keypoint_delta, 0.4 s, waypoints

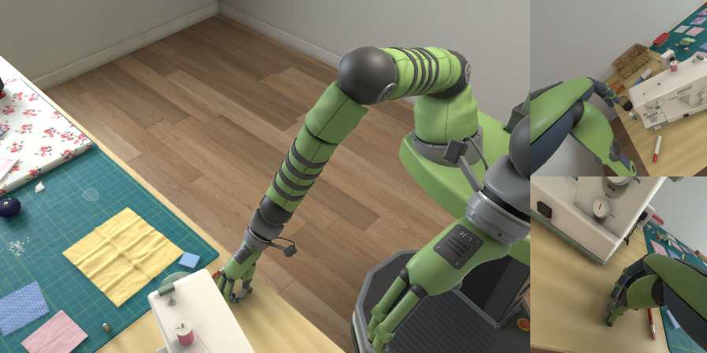R -83 1024 630, -5 100 -3, -81 -6 -59, 28, tips 15 20 147, 23 63 144, 6 63 144. L 179 538 302, 0 100 0, 82 0 58, 118, tips 15 27 141, 23 -110 144, 6 -110 144. Camera 1041, -2 70 71, 100 3 0

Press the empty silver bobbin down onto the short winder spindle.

R500501500490499493512501509t500506500i500491500m500491500 L500500500
